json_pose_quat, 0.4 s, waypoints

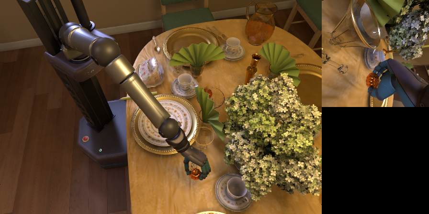R 802 -125 104, 26 -46 -85, 87 50 0, 40, tips 15 18 124, 22 74 126, 4 72 125, -12 66 121, -28 68 109. Camera 940 -433 1080, -38 41 -83, 80 60 -7
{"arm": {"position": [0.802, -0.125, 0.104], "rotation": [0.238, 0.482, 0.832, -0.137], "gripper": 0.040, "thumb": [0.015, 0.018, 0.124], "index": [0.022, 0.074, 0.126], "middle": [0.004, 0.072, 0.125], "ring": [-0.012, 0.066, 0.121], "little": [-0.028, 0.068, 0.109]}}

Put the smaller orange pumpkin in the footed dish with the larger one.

{"arm": {"position": [0.724, -0.067, 0.225], "rotation": [0.239, 0.482, 0.832, -0.137], "gripper": 0.026, "thumb": [0.016, 0.038, 0.120], "index": [0.021, 0.062, 0.123], "middle": [0.004, 0.065, 0.123], "ring": [-0.012, 0.067, 0.121]}}
